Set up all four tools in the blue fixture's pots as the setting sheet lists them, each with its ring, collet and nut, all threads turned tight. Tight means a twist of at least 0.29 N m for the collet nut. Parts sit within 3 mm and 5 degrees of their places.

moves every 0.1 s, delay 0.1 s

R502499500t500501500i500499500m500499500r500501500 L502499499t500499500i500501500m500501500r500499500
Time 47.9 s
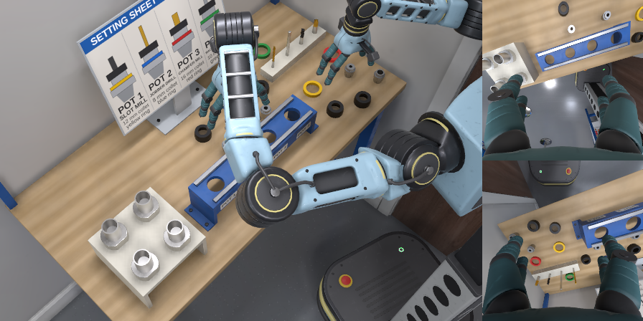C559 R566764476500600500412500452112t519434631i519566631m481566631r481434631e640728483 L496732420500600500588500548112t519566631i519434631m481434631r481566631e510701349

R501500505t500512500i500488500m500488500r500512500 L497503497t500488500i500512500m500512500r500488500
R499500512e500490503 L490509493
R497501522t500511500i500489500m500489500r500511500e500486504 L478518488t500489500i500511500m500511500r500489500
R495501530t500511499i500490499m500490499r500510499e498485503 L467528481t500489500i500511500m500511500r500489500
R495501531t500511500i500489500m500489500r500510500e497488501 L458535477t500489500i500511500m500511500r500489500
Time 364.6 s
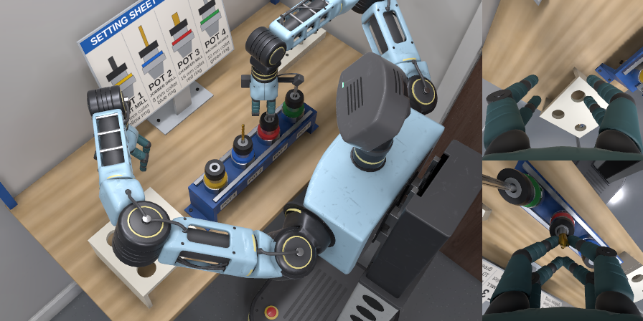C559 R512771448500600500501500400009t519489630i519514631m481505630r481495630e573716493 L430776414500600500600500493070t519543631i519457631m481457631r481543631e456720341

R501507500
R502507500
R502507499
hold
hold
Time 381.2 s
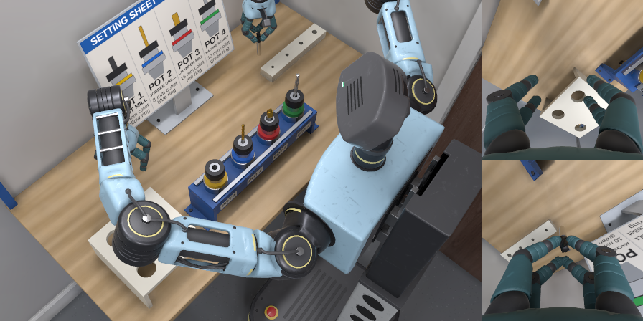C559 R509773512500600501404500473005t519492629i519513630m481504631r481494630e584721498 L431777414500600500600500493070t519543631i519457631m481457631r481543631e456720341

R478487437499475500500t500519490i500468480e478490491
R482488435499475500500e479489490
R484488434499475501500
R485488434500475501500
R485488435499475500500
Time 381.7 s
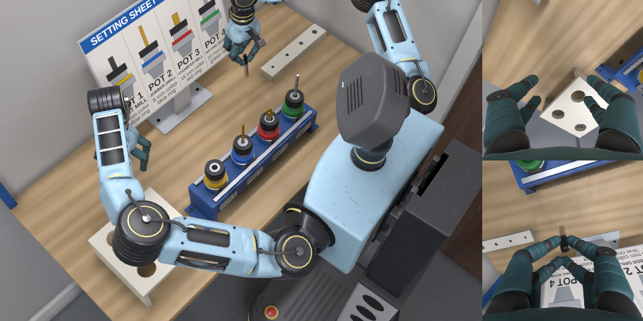C559 R499768487500600501419500442005t519491629i519513630m481504631r481494630e576716494 L431777414500600500600500493070t519543631i519457631m481457631r481543631e456720341

R485488435499475500500
R485488435499475500500e469490481
R485488434499476500500e469490478
R485487435500476500500e467490475
R485488435499475500500e466493473
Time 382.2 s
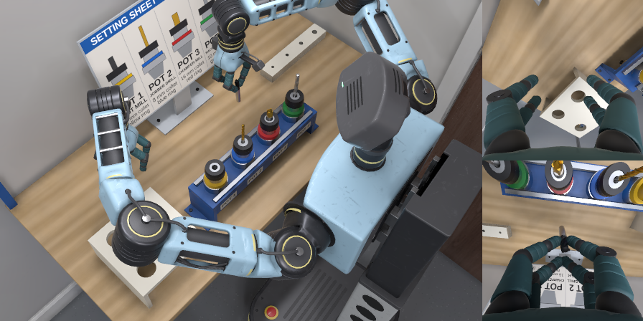C559 R493763461500600500444500417005t519491629i519513630m481504631r481494630e565712487 L430777414500600500600500493070t519543631i519457631m481457631r481543631e456720341

R485488435499475501500e466494471
R485489435499475501500e466495468
R485488435499475501500e466496464
R485489436499476500500e468497462
R486490438499477500500
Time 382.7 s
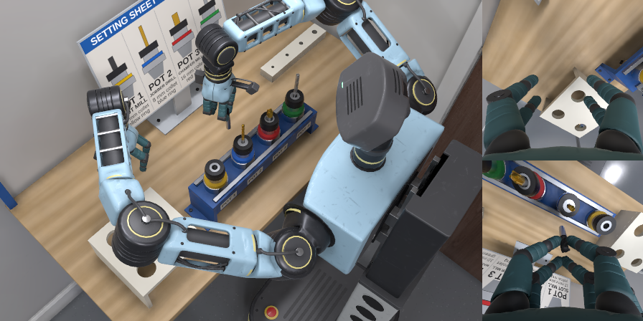C559 R486759435500600500475500403005t519491629i519513630m481504631r481494630e551709475 L430777414500600500600500493070t519543631i519457631m481457631r481543631e456720341

R488495444500479501500
R491501453500481501500
R494507467500486501500
R497511479499491501500
R499512490499495501500
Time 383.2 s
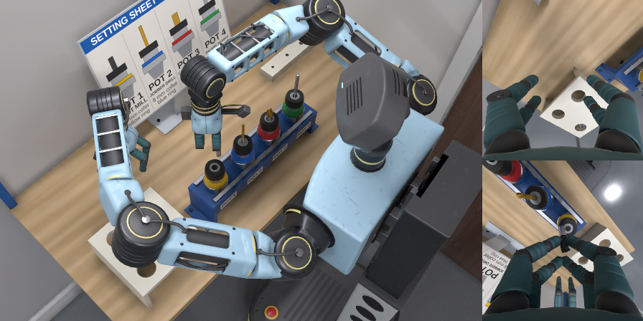C559 R481758413500600501503501400005t519491629i519513630m481504631r481494630e540710461 L430777414500600500600500493070t519543631i519457631m481457631r481543631e456720341

R500510496
R501506499
hold
hold
hold
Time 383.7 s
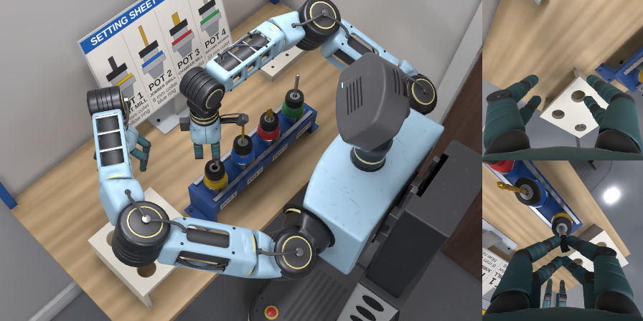C559 R480761411500600500508500400005t519491629i519513630m481504631r481494630e539712460 L430777414500600500600500493070t519543631i519457631m481457631r481543631e456720341

hold
hold
R502500501
R503500502
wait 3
R502499500
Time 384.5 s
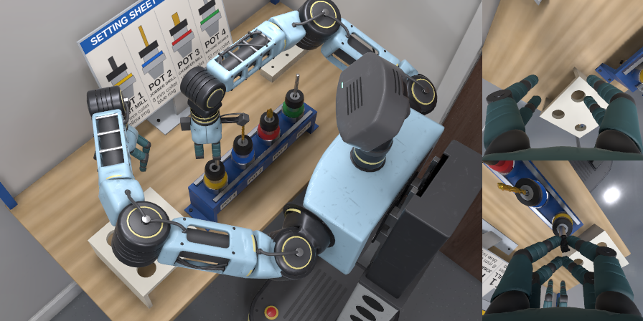C559 R480762411500600500508500400005t519491629i519513630m481504631r481494630e539712461 L430777414500600500600500493070t519543631i519457631m481457631r481543631e456720341

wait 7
R500500499
R498501499501500499500
R496502499t500518490i501467479
R496503499
R498505499
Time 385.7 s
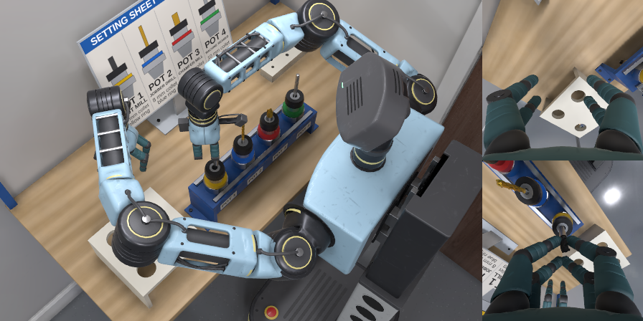C559 R479762411501600500508500400005t519491629i519513630m481504631r481494630e538712460 L430777414500600500600500493070t519543631i519457631m481457631r481543631e456720341

R500506500
R501506500
R502506500
R502506500e500500500
R502507500
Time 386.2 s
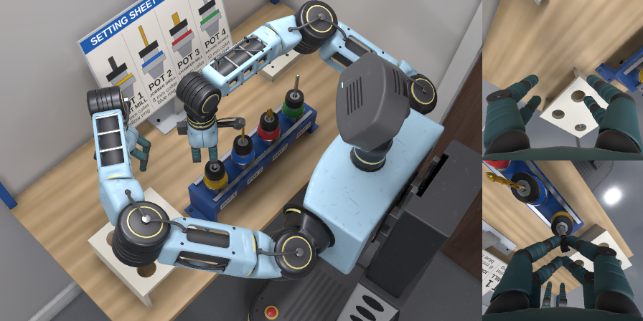C559 R479765411501600501508501400005t519491629i519513630m481504631r481494630e537713459 L430777414500600500600500493070t519543631i519457631m481457631r481543631e456720341

R502507501
R502506500
R501506501
R501506501
R502507501
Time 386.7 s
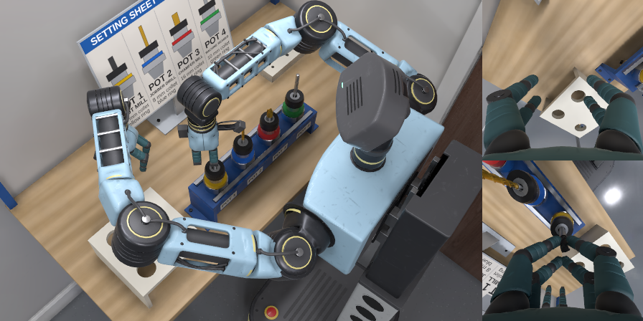C559 R479768411500600501508501400005t519491629i519513630m481504631r481494630e537714460 L430777414500600500600500493070t519543631i519457631m481457631r481543631e456720341

R502507500
R502507500
R502507500
R502507500
R502506500
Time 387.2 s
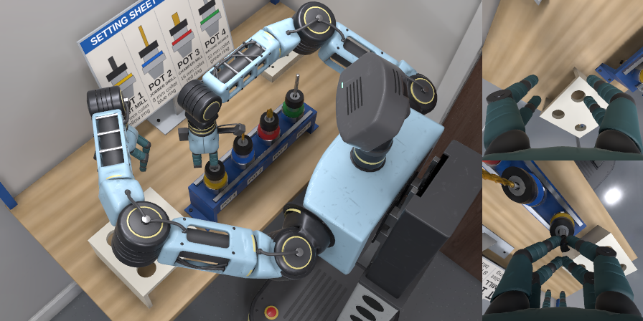C559 R479771411501600501508501400005t519491629i519513630m481504631r481494630e537715460 L430777414500600500600500493070t519543631i519457631m481457631r481543631e456720341

R501507500
R501507501
R501507501
R502507501
hold
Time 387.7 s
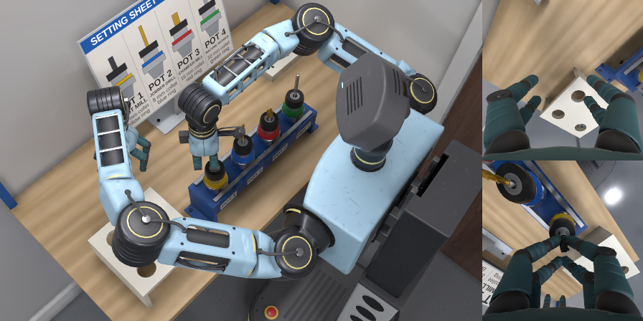C559 R479774411501600501508500400005t519491629i519512630m481504631r481494630e537716461 L430777414500600500600500493070t519543631i519457631m481457631r481543631e456720341

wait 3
Rt500511495i501480490m500481489r500518490
R501500500t500501499i500498499m500498499r500502499
R501500500500499500500t500498500i500502500m500502500r500498500
R502500500t500497500i500504500m500504500r500496500
R507502500t500491500i500509500m500513500r500489500
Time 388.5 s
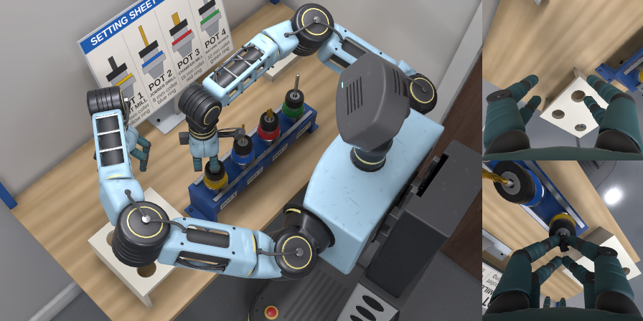C559 R479775411501600501508500400010t519489630i519515631m481506631r481492631e537717461 L430777414500600500600500493070t519543631i519457631m481457631r481543631e456720341

R512505501500501501500t500476500i500522500m500525500r500477500
R515510502t500478501i500518500m500525500r500477500
R515513502t500487501i500511500e505500509
R511515502
R506516501
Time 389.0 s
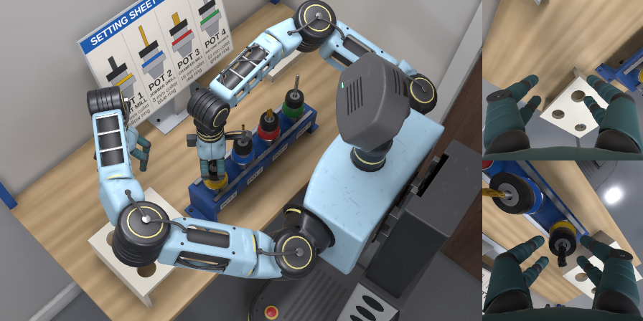C559 R483778411500600501508501400051t519466631i519533631m481532632r481468631e538717464 L430777414500600500600500493070t519543631i519457631m481457631r481543631e456720341

R503514501
R502512500
hold
hold
hold
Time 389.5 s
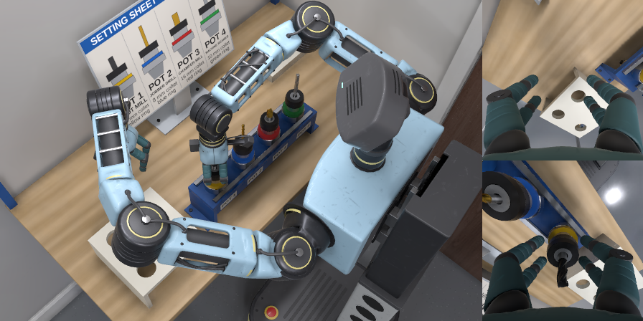C559 R483783412500600501508501400051t519466631i519533631m481534631r481466631e538719465 L430777414500600500600500493070t519543631i519457631m481457631r481543631e456720341

hold
Rt500505500i500495500m500495500r500505500
hold
Rt500505500i500495500m500495500r500505500
Rt500505500i500495500m500495500r500505500
Rt500505500i500495500m500494500r500505500
Rt500505500i500495500m500494500r500505500
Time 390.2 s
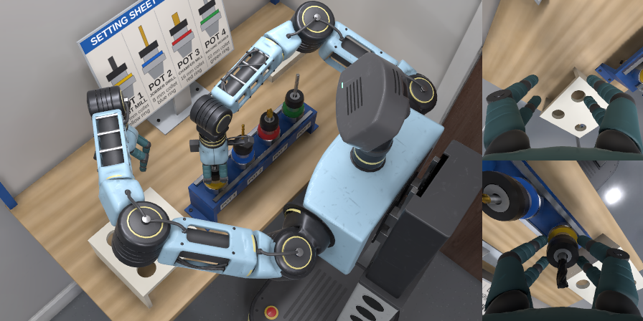C559 R483783412500600501508501400040t519472631i519528631m481529631r481471631e538719465 L430777414500600500600500493070t519543631i519457631m481457631r481543631e456720341

Rt500505500i500495500m500494500r500505500
Rt500505500i500501500m500499500r500499500
Rt500505499i500493499m500492498r500507499
Rt500513495i500479493m500478492r500521493
Rt500516494i500473490m500472489r500527490
hold
R501499500500503500500t499516494i500474489m500472488r500526489
R501499500500519500500t499518493i500472487m500469486r500530487
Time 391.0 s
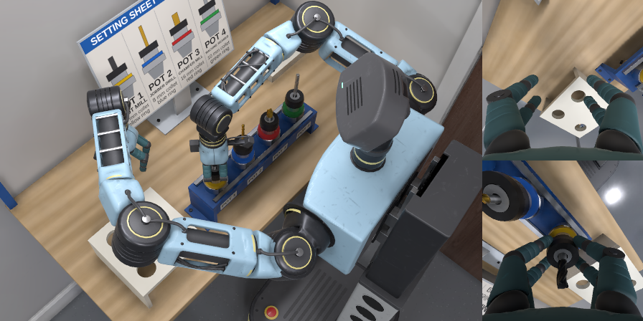C559 R483783412500600501508501400028t519479631i519523631m481524631r481476631e538719465 L430777414500600500600500493070t519543631i519457631m481457631r481543631e456720341

R501499500500538500500t499520492i500469485m500466484r500533485e501494497
R501499500500552500500t499514495i500477491m500474490r500525491
R501499501500559500500t499515494i500475490m500472489r500526490e502488494
R501499501500561500500t499518493i500472488m500469486r500530487
R501499501500562500500t500520492i500469486m500466484r500533485e503487494
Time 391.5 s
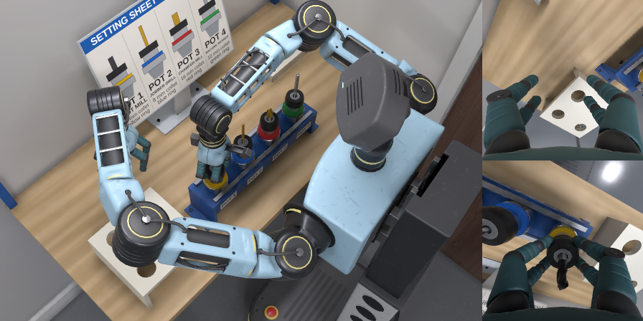C559 R483783411500600501460501408027t519479630i519522631m481524631r481476631e538716463 L430777414500600500600500493070t519543631i519457631m481457631r481543631e456720341

R501499501500562500500t500521491i500468484m500465483r500534484
R501499501500562500500e503487492
R502499501500562500500
R502499501500561500500
R502499502500551500500e504489493
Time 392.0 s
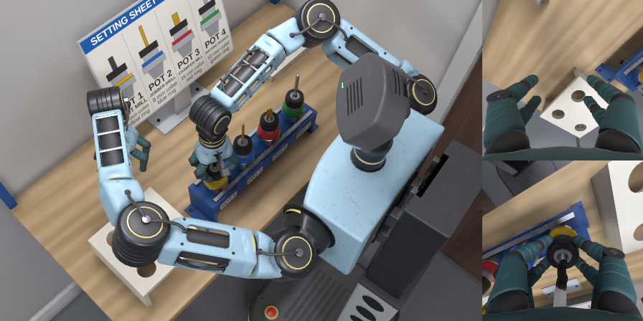C559 R483783411501600500405501470026t520480630i519522630m481523631r481476631e539711461 L430777414500600500600500493070t519543631i519457631m481457631r481543631e456720341

R502499502500540500500
R502499502500532501500
R502499502500528500500
R502499502500526500500
R502499502500526500500
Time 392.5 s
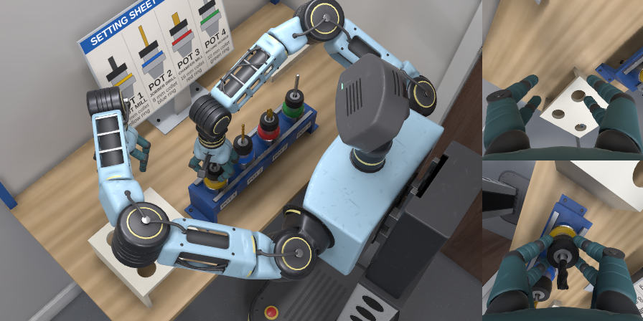C559 R483783411500600500404500528026t520480630i519522630m481523631r481476631e541707458 L430777414500600500600500493070t519543631i519457631m481457631r481543631e456720341

R503499502500526500500e502493495
R503499502500526501500
R503499501500526500500
R503499502500526500500
R503499501500526500500
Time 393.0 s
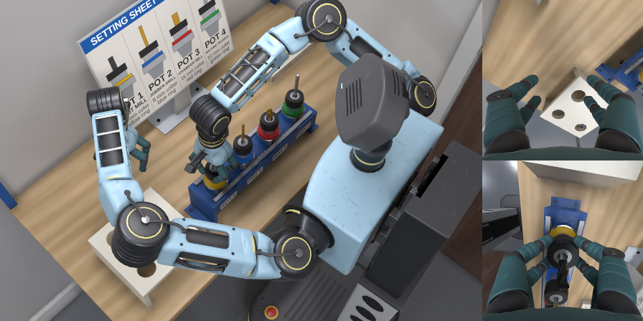C559 R483783411500600500420500560026t520480630i519522630m481523631r481476631e541705456 L430777414500600500600500493070t519543631i519457631m481457631r481543631e456720341

R503499501500526500500e502494494
R503499501500526500500
R503499501500526500500
R503499501500526500500
R503499501500526501500
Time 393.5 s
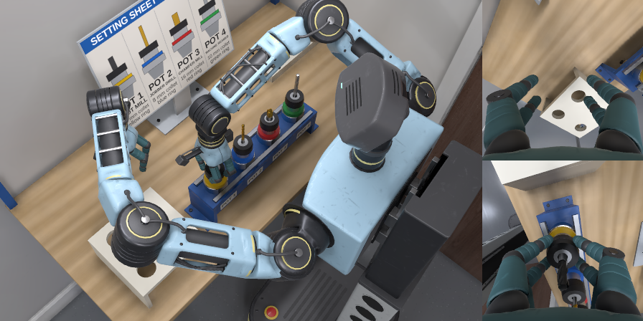C559 R483783411500600500446500584026t520479630i519522630m481523631r481476631e542703454 L430777414500600500600500493070t519543631i519457631m481457631r481543631e456720341

R504499501500522501500e500500500
R502499500500500500500e499502500
hold
hold
Ri501468485m501465483r501534484
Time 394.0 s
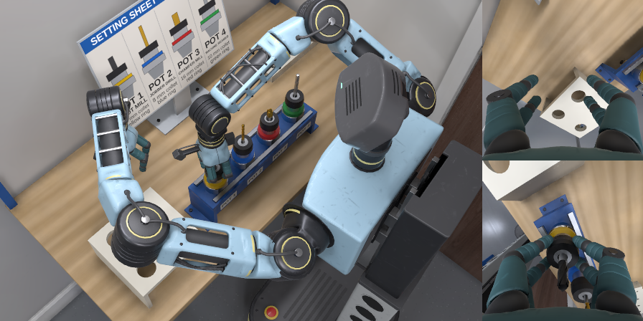C559 R483783411500600500460500592026t520480630i519522630m481523631r481476631e542702453 L430777414500600500600500493070t519543631i519457631m481457631r481543631e456720341

Rt498519493m501465483r501534484
Rt499518493i501469486m501467484r501532485
Rt499509498i500484495m500483495r500517495
R502497500t501500500i500501500m500501500r500499500
R502492500t500498500i500502500m500502500r500498500
R502484500t500496500i500504500m500504500r500496500
R503470501t499488500i500511500m500511500r500489500
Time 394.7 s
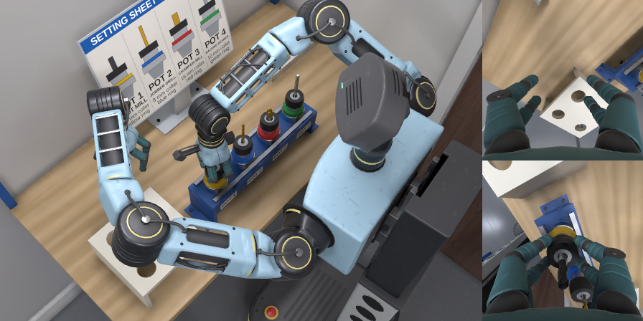C559 R483783411501600500458500591030t520478630i519524631m481526631r481474631e542702453 L430777414500600500600500493070t519543631i519457631m481457631r481543631e456720341

R504455503t499479500i500520500m500519499r500482500
R506444507t499483500i500516500m500515499r500486500e517483503
R509438513m500509500e521480506
R516441523i500503500m500503500e526480513
R523449534t500499501e531483522
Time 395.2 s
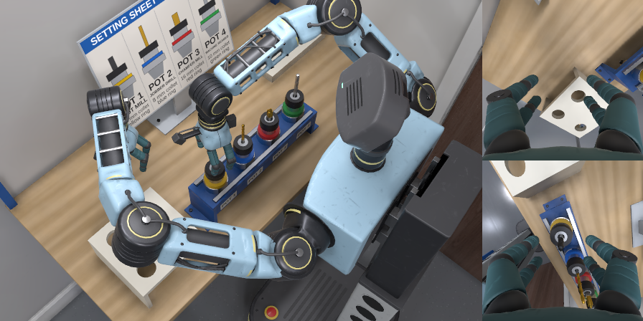C559 R484766413500600500458500591068t519458630i519542631m481543631r481458631e548697455 L430777414500600500600500493070t519543631i519457631m481457631r481543631e456720341

R530465545e536488531
R535481553e540493537
R540494557e544498541
R543502557e547502541
R547506554e550506539
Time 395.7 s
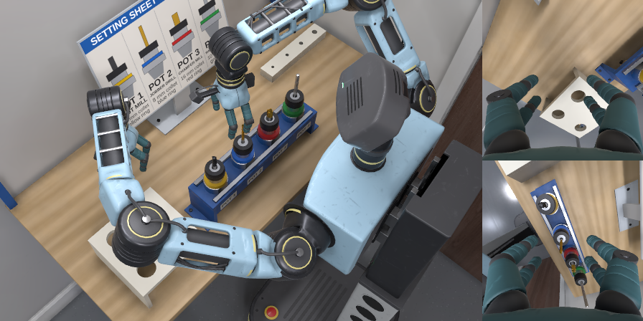C559 R495752430499600499458500591070t519457631i519543631m481543631r481457631e563691467 L430777414500600500600500493070t519543631i519457631m481457631r481543631e456720341

R550507552e553509537
R553507550e555513534
R555508548e558516531
R556508545e560521527
R558509543e559532528
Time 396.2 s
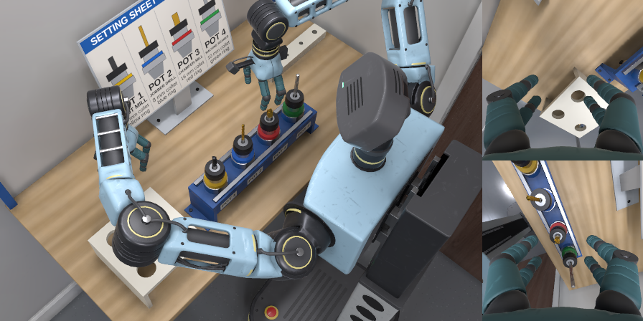C559 R514755451499600499458500591070t519457631i519543631m481543631r481457631e585695482 L430777414500600500600500493070t519543631i519457631m481457631r481543631e456720341

R559508542e559541526
R559509541e560546522
R559510540e559549515
R558511538e556554510
R554512534e548557506
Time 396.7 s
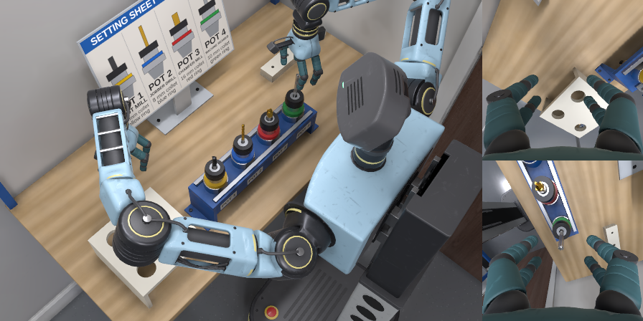C559 R537758469499600499458500591070t519457631i519543631m481543631r481457631e610711492 L431776414500600500600500493070t519543631i519457631m481457631r481543631e456720341

R546513530
R535513522
R523512514
R513508507
R506505503
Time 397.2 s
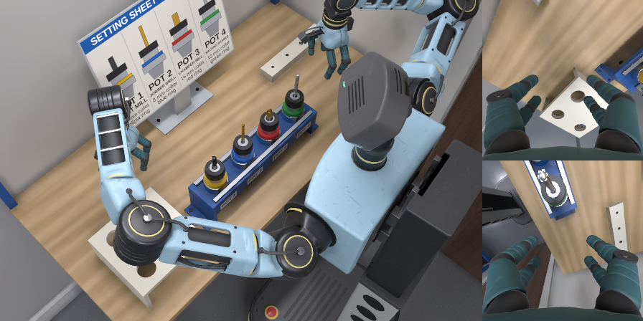C559 R554763480499600499458501591070t519457631i519543631m481543631r481457631e626730493 L431776414500600500600500493070t519543631i519457631m481457631r481543631e456720341

hold
hold
hold
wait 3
R500499498
hold
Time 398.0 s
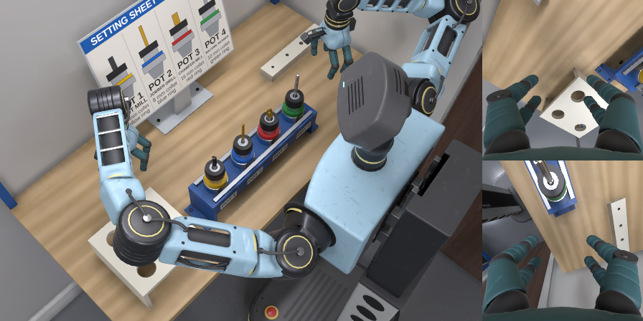C559 R555764481500600500458500591070t519457631i519543631m481543631r481457631e627732492 L431776414500600500600500493070t519543631i519457631m481457631r481543631e456720341

hold
hold
hold
hold
hold
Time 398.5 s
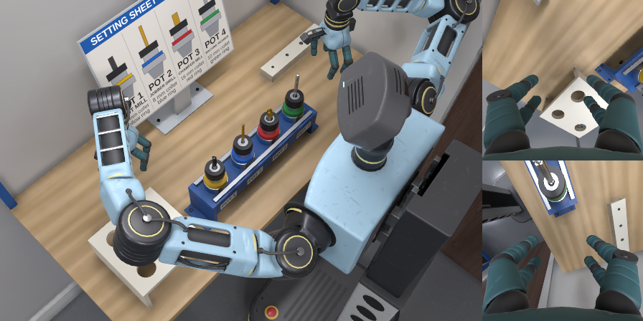C559 R555764481500600500458500591070t519457631i519543631m481543631r481457631e627732493 L431776414500600500600500493070t519543631i519457631m481457631r481543631e456720341

hold
hold
hold
hold
hold
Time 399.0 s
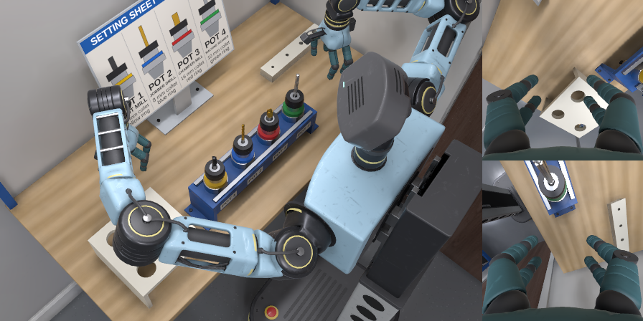C559 R555764481500600500458500591070t519457631i519543631m481543631r481457631e627732493 L431776414500600500600500493070t519543631i519457631m481457631r481543631e456720341

done
